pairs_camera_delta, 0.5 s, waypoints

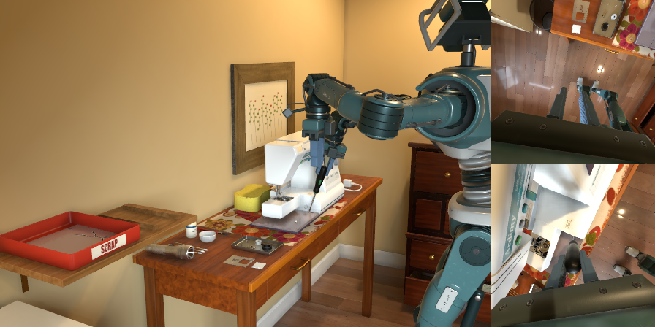R 290 30 1891, -24 90 38, 97 18 17, 25. L 197 -6 1379, 1 98 22, 49 -20 85, 24. Base. Camera 1382, -2 -98 -21

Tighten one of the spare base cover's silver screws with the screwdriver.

R: position x=+1 y=+3 z=+0 rotation rx=-14.9 ry=+56.0 rz=+23.3 grip=-25 | L: position x=+0 y=+0 z=+0 grip=+1
